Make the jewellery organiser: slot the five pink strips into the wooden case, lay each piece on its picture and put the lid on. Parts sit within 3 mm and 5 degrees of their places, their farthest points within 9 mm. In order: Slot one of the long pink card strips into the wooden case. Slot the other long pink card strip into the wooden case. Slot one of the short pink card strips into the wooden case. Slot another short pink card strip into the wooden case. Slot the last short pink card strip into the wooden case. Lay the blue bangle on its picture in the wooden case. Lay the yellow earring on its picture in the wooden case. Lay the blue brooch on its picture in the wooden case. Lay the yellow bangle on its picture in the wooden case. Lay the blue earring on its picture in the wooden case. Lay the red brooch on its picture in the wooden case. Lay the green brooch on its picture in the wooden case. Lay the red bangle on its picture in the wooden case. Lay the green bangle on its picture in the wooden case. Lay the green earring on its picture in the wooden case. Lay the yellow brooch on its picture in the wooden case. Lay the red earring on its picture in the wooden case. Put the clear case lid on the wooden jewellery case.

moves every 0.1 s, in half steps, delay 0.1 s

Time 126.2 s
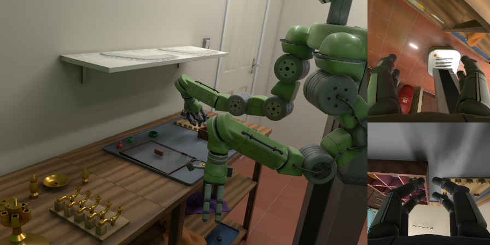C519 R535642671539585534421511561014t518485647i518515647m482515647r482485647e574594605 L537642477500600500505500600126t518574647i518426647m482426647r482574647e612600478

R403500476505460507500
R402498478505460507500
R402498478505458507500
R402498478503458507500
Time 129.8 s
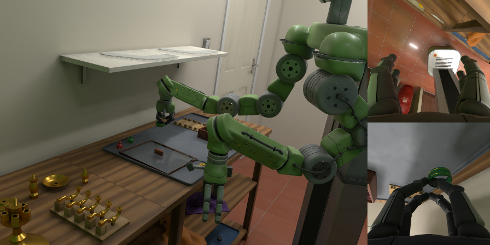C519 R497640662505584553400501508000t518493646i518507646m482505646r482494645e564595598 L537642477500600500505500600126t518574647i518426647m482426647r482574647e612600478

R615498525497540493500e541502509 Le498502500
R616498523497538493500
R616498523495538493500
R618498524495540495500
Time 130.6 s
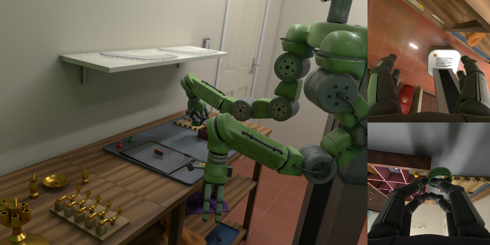C519 R544639672535586537418509557000t518493646i518507646m482505646r482494645e582598602 L537642477500600500505500600126t518574647i518426647m482426647r482574647e611600478

R618498524495540495500
R618498524495540495500
R618496524495538495500
R618498524494538497500
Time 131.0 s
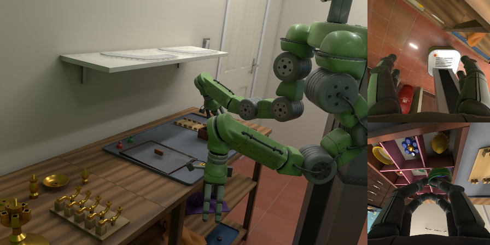C519 R567639676545586523436513576000t518493646i518507646m482505646r482494645e589597605 L537642477500600500505500600126t518574647i518426647m482426647r482574647e611600478

R616496523494538497500
R616496523494538497500
R614496523494536499500
R608498522494534499500
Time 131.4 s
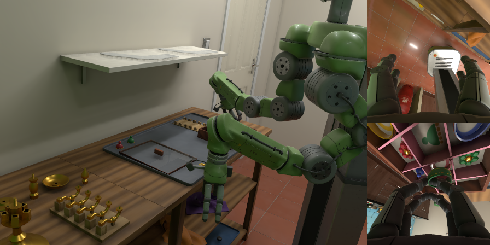C519 R591639681550586506459518589000t518493646i518507646m482505646r482494645e595595610 L537642477500600500505500600126t518574647i518426647m482426647r482574647e611600478

R592496517496528499500
R569496512498522500500
R540498505498512500500
R516498501
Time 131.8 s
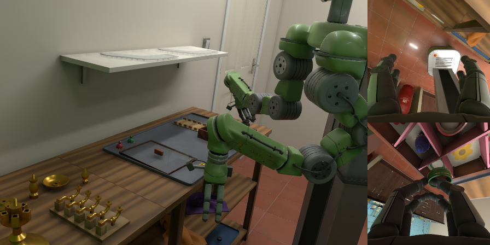C519 R610638685550586493478521595000t518493646i518507646m482505646r482494645e601594616 L537642477500600500505500600126t518574647i518426647m482426647r482574647e611600478

hold
hold
hold
R502518498502502500500
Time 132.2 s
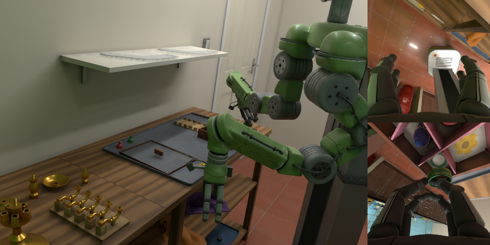C519 R611638685550586491480522596000t518493646i518507646m482505646r482494645e602593617 L537642477500600500505500600126t518574647i518426647m482426647r482574647e611600478

R501538496
R501546494
R499538494500500498500
R499524496
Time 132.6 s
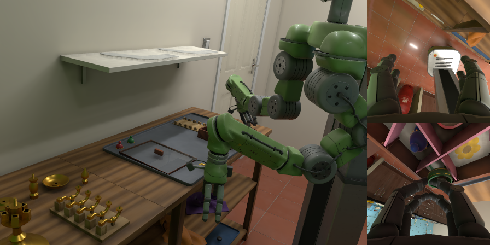C519 R612644685550586491481521596000t518493646i518507646m482505646r482494645e602597616 L537642477500600500505500600126t518574647i518426647m482426647r482574647e611600478

R500514498t500509496i500488495m500489495r500511495
Rt500503499i500496499m500496499r500504499
R502502498t500499500i500501500m500501500r500499500
R500500498m500501500r500499500
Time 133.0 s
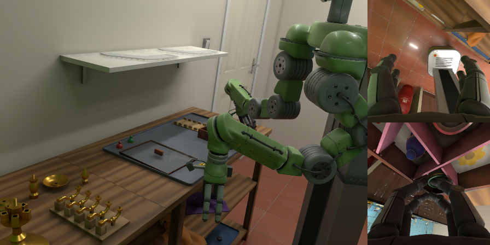C519 R611648684551586491481521596000t518493646i518507647m482505646r482494646e601600616 L537642477500600500505500600126t518574647i518426647m482426647r482574647e611600478

Rt500498499i500501499m500502499r500498499
Rt500498499i500502499m500502499r500498499
Rt500496500i500504500m500503500r500497500
Ri500503500m500503500
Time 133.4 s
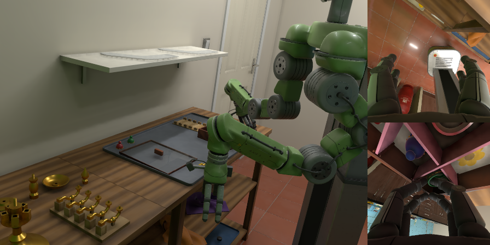C519 R611649684551586491481521596003t518490646i518509646m482508645r482492645e601600616 L537642477500600500505500600126t518574647i518426647m482426647r482574647e611600478

Rm500504501r500498501
Ri500502500r500498500
R502496498r500498500
R502482498r500499500
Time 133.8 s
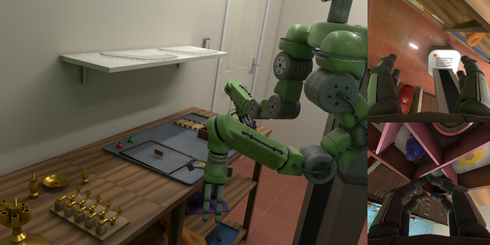C519 R611649684551586491481521596009t518487646i518512646m482512646r482489646e601600616 L537642477500600500505500600126t518574647i518426647m482426647r482574647e611600478

R498466498t500497500i500504500m500503500r500497500
R479462490502492500500t500492500i500508500m500509500r500491501
R456472483502482500500
R432484472502472500500
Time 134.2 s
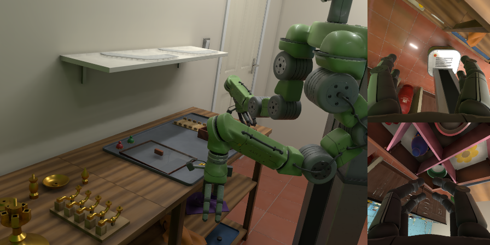C519 R608643683551586494477520595019t518482646i518517646m482516646r482484646e601597615 L537642477500600500505500600126t518574647i518426647m482426647r482574647e611600478

R413492465504466501500
R403498463504462501500
R403500463504462501500
R405500464502462500500
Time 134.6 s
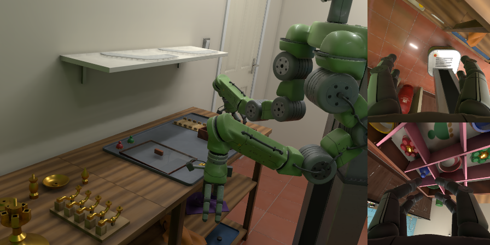C519 R590642678551586509455518587025t518479646i518521646m482521646r482479647e597599607 L537642477500600500505500600126t518574647i518426647m482426647r482574647e611600478

R407500464502462500500
R406498466504462503500
R405500464504460503500
R405500464504460503500
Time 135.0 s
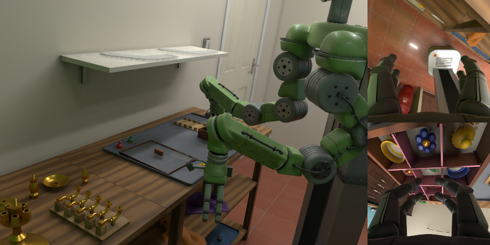C519 R570642671546586524433516572026t518479646i518521646m482521646r482479647e593602600 L537642477500600500505500600126t518574647i518426647m482426647r482574647e611600478

R405500464504462503500
R406498466503462505500
R406500466501462504500
R406500466501460504500
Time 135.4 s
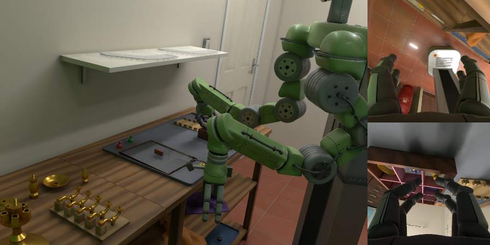C519 R550642664536585538415513551026t518479646i518521646m482521646r482479647e589604596 L537642477500600500505500600126t518574647i518426647m482426647r482574647e611600478

R406498466503460505500
R406498466503460505500
R406500466501462504500
R406500466501462504500
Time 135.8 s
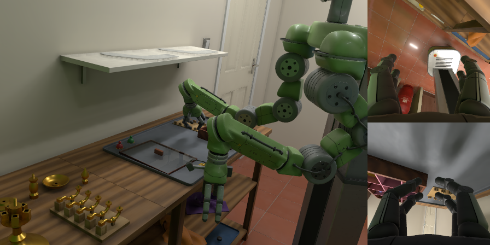C519 R530642658523585547404511526026t518479646i518521646m482521646r482479647e583605593 L537642477500600500505500600126t518574647i518426647m482426647r482574647e611600478

R406498466501460504500
R408498466501460504500
R406500466501460506500
R406500468501460506500
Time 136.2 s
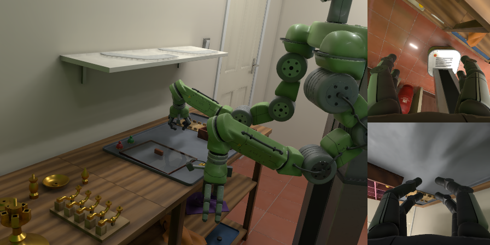C519 R510642651507585552400509499026t518479646i518521646m482521646r482479647e577605591 L537642477500600500505500600126t518574647i518426647m482426647r482574647e611600478

R408500468501460506500
R408498468501460506500
R406498468499460506500
R406498468499460506500
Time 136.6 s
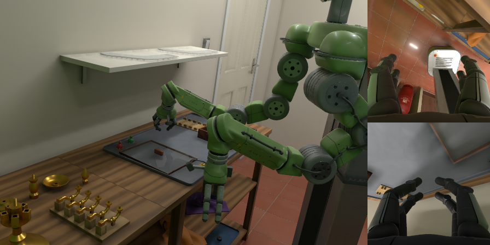C519 R490642644490585552404506472026t518479646i518521646m482521646r482479647e570604590 L537642477500600500505500600126t518574647i518426647m482426647r482574647e612600478

R406498470499460506500
R408500470499460506500
R408498470499462506500
R414498471499462504500
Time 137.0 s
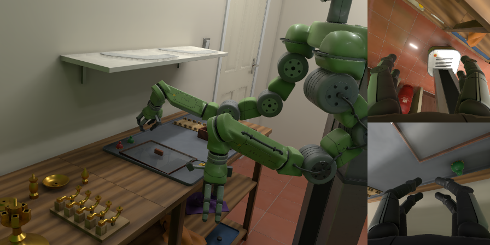C519 R469643638474584547415503447026t518479646i518521646m482521646r482479647e561600590 L537642477500600500505500600126t518574647i518426647m482426647r482574647e612600478

R419498474499466504500
R438500482499472504500
R459498489497482504500
R483498495498490502500
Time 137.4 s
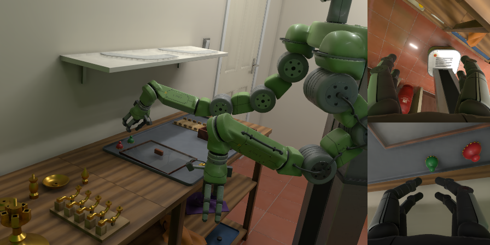C519 R454643632463584540429502430026t518479646i518521646m482521646r482479647e553594590 L537642477500600500505500600126t518574647i518426647m482426647r482574647e612600478

R496498499500496502500
hold
hold
hold
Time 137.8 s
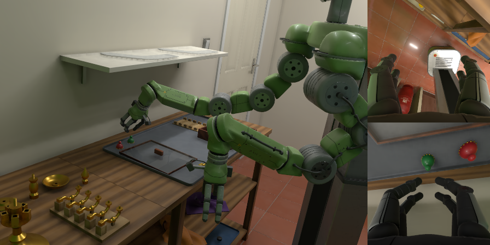C519 R452643632461584538431501428026t518479646i518521646m482521646r482479647e552593591 L537642477500600500505500600126t518574647i518426647m482426647r482574647e612600478

hold
R504498501
hold
hold
R504498501
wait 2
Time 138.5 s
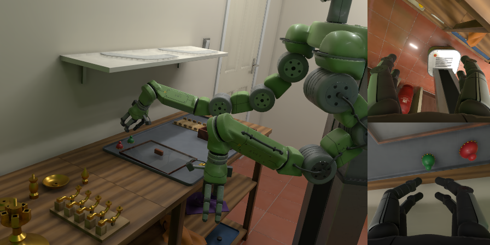C519 R452643632461584538431501428026t518479646i518521646m482521646r482479647e552594591 L537642477500600500505500600126t518574647i518426647m482426647r482574647e612600478

R502514498
R503530496
R505538495
R505530497498500502500t500502500i500498500m500498500r500503500
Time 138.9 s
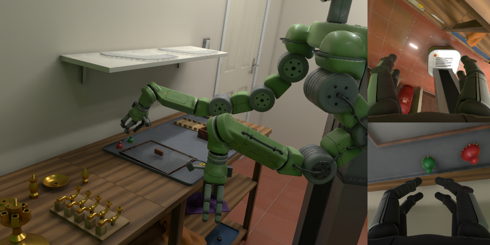C519 R452646632461584538431501428026t518479646i518521646m482521646r482479647e552594591 L537642477500600500505500600126t518574647i518426647m482426647r482574647e612600478

R502520498t500508500i500492500m500492500r500505500
R502510498t500510500i500490500m500490500
Rt500505500i500495500m500496500r500505500
R502500498t500504500i500496500m500496500r500505500
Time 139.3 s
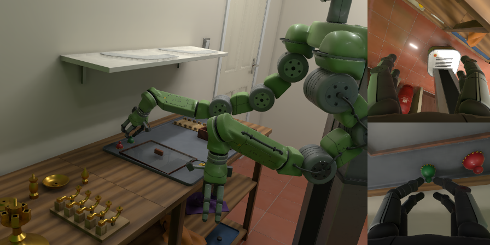C519 R453651632461584537431500428014t518485647i518515647m482515646r482483647e553596591 L537642477500600500505500600126t518574647i518426647m482426647r482574647e612600478

R502500500t500501500i500499500m500500501r500502500
Rt500504498i500494498m500495498r500504498
Rt500507497i500489496m500490496r500508496
Rt500509496i500485494m500487494r500511495
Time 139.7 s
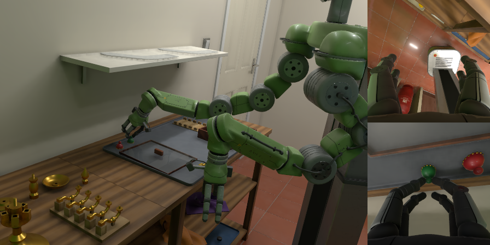C519 R453651632461584537431500428010t518487647i518514647m482512647r482487646e553596591 L537642477500600500505500600126t518574647i518426647m482426647r482574647e612600478

R502496498i500486494m500491496
R502476498t500509497m500494498
R506454501
R521430508500496500500t500510496i500487495
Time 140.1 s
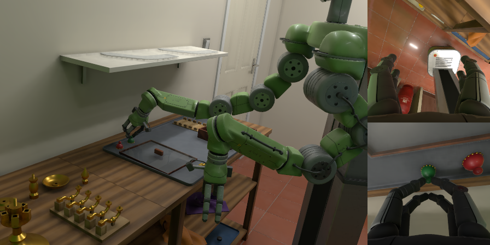C519 R453650632461584537431500428008t518488646i518512646m482505643r482493644e553596591 L537642477500600500505500600126t518574647i518426647m482426647r482574647e612600478

R544426513500492498500
R573446524500488498500
R596476532498486498500
R609496539498484498500
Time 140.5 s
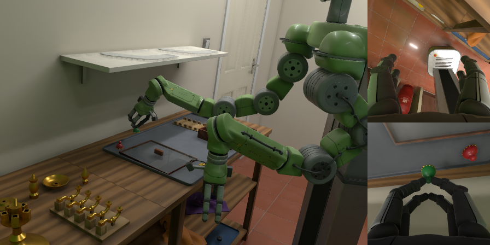C519 R460637634459584535435500424008t518488647i518512646m482505644r482493644e560598592 L537642477500600500505500600126t518574647i518426647m482426647r482574647e612600478

R611498539498482498500
R613502537499482496500
R611500537499482496500
R611500537499482496500
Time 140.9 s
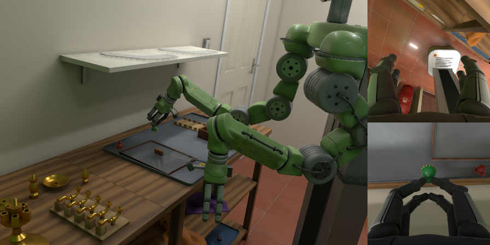C519 R482636642456585529444500417008t518488647i518512646m482505644r482493644e577607593 L537642477500600500505500600126t518574647i518426647m482426647r482574647e612600478

R611500539498482498500
R611500539498482498500
R611500541499480496500
R608500546499480496500
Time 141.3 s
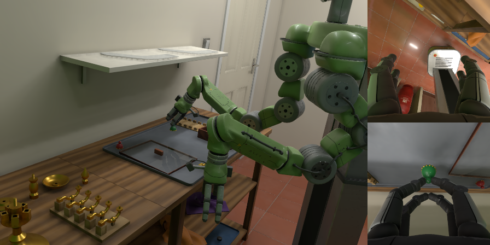C519 R505636649454586523455500411008t518488647i518512646m482505644r482493644e591610593 L537642477500600500505500600126t518574647i518426647m482426647r482574647e611600478

R605500550499482496500
R605500552499482496500
R605500552499482496500
R608500544501482496500
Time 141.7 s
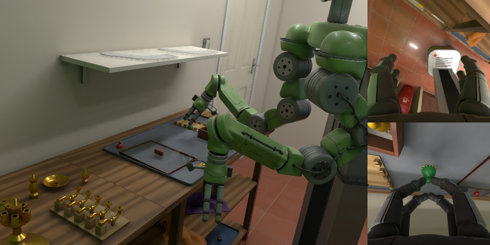C519 R526636659453587515468500405008t518488647i518512646m482505644r482493644e600611594 L537642477500600500505500600126t518574647i518426647m482426647r482574647e611600478

R612500533501482496500
R614500523501484496500
R613500517499484496500
R608498518499484496500e524480504 Le500502500
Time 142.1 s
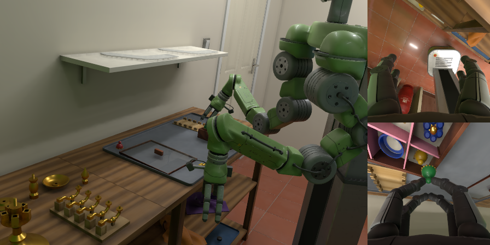C519 R548637666453588510480500402008t518488647i518512646m482505644r482493644e606610595 L537642477500600500505500600126t518574647i518426647m482426647r482574647e611600478

R600500523499484496500
R576500521500488498500
R550502514500492498500
R525498508
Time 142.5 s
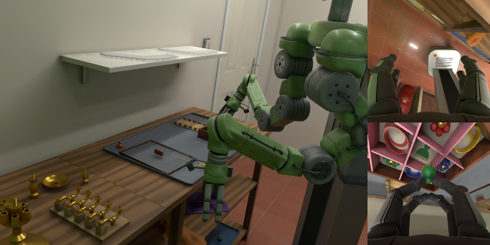C519 R568637670454589504490500400008t518488647i518512646m482505644r482493644e610606596 L537642477500600500505500600126t518574647i518426647m482426647r482574647e611600478

R510498502500498498500
hold
hold
hold
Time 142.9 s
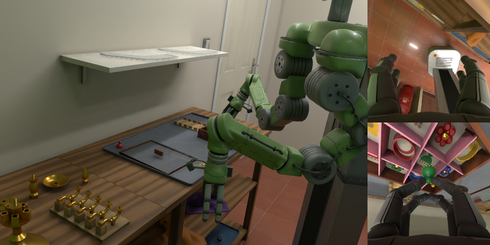C519 R571637672454589503493500400008t518488647i518512646m482505644r482493644e610606597 L537642477500600500505500600126t518574647i518426647m482426647r482574647e611600478

hold
hold
R500498498
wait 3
R500516500
R500532500
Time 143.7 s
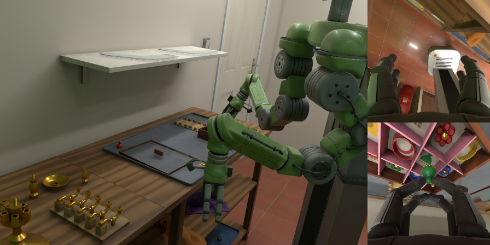C519 R571637671455589503492500400008t518488647i518512646m482505644r482493644e610606597 L537642477500600500505500600126t518574647i518426647m482426647r482574647e611600478

R500538500
R502536500
R502532500
R502528498t500507497i500491497m500496498r500504499
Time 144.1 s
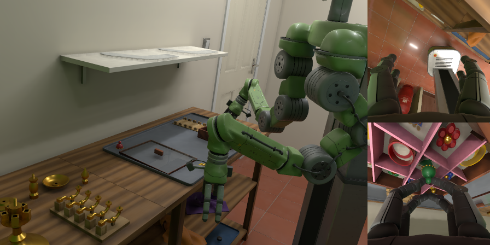C519 R570644672455589503493500400008t518488647i518512646m482505644r482493644e610608596 L537642477500600500505500600126t518574647i518426647m482426647r482574647e611600478

R502520498t500503499i500497499m500499499r500501499
R502512498t500499500i500501500m500501500r500499500
R500506498i500501500m500501500r500499500
Rt500498500i500501500m500502500r500498500
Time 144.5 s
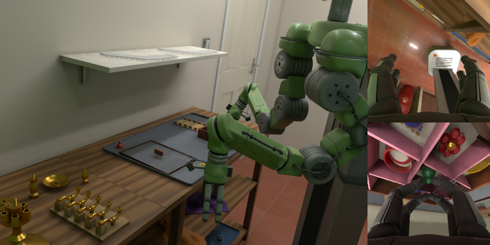C519 R571649672455589503492500400010t518487647i518513647m482506644r482492644e610609595 L537642477500600500505500600126t518574647i518426647m482426647r482574647e611600478

Rt500498500i500502500m500503500r500498500
Rt500497500i500503500m500503500r500497500
Rm500504501
Ri500501500m500505501r500498501
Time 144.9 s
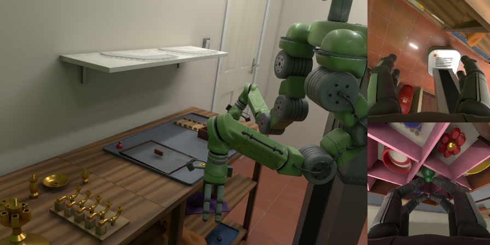C519 R571649672455589503492500400014t518485647i518515647m482508644r482490644e610610595 L537642477500600500505500600126t518574647i518426647m482426647r482574647e611600478

R502496498i500501500
R502482498
R496468497t500498500i500503500m500503501r500497501
R475466492500508498500t500492500i500508500m500510501r500490501
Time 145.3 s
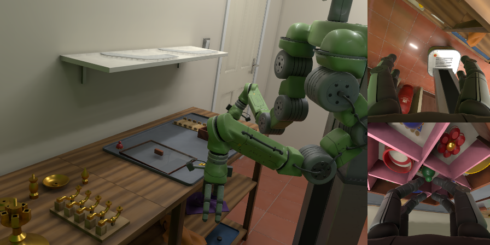C519 R571648672455589503492500400017t518483647i518516647m482513645r482488645e610609595 L537642477500600500505500600126t518574647i518426647m482426647r482574647e611600478

R448474485498518498500t500488500i500512500m500515502r500485502
R416486478498526498500m500513501r500487501
R397494475500530498500r500491501
R387498475500532498500m500504500
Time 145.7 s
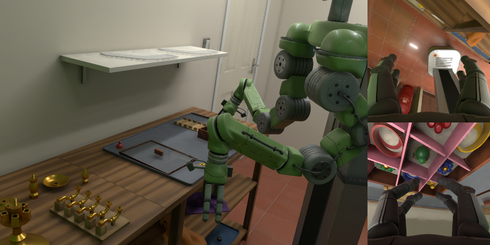C519 R561643670457590508482500402037t518473647i518526647m482525647r482476646e608609594 L537642477500600500505500600126t518574647i518426647m482426647r482574647e611600478

R387498475500532500500
R388498467500530500500
R394498456500528500500
R403498439498526500500
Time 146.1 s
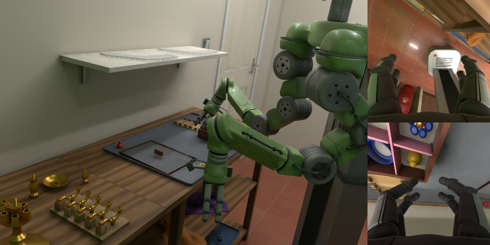C519 R538643664461591517461500408041t518471647i518529647m482528647r482472647e602611593 L537642477500600500505500600126t518574647i518426647m482426647r482574647e611600478

R411500424498526500500
R421498412500526500500
R433498406500526500500
R444498399498526500500
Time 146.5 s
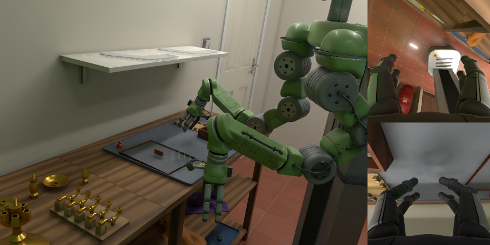C519 R519643650466591523444501417041t518471647i518529647m482529647r482471647e597612590 L537642477500600500505500600126t518574647i518426647m482426647r482574647e611600478

R453498395498524500500
R466498389498524500500
R481498385498526500500
R501498385496526499500
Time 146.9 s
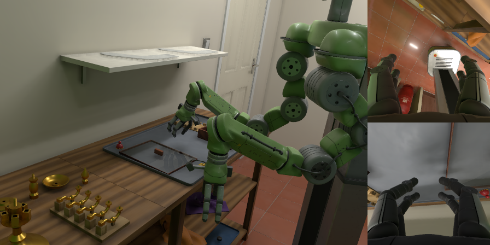C519 R509643629472591529430501428041t518471647i518529647m482529647r482471647e594612584 L537642477500600500505500600126t518574647i518426647m482426647r482574647e611600478

R519498386496526499500
R539498391498524500500
R555500400498524500500
R573500413496524499500
